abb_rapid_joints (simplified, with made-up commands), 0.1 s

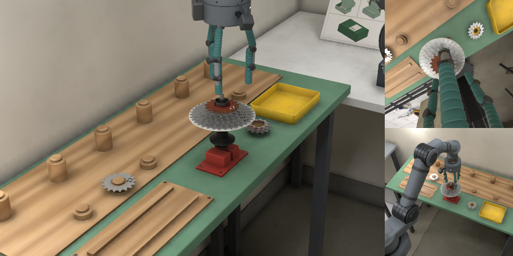R joints 18 -9 38 87 -17 65 -37, 619 -113 193, 0 0 -100, 17 -99 0, 80. Torso joints 865. Base. Camera -37 982 775, 50 -72 -48, -83 -55 -3
MoveAbsJ [18.3,-9.1,37.7,87.1,-17.4,64.7,-36.6], v10, fine, tool0;
g_MoveTo 79.6;
Set_torso [865.1];
Set_base [0.0,0.0,0.0];

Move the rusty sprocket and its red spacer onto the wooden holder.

MoveAbsJ [16.8,-9.1,37.5,88.4,-16.4,63.3,-31.4], v150, fine, tool0;
g_MoveTo 82.6;
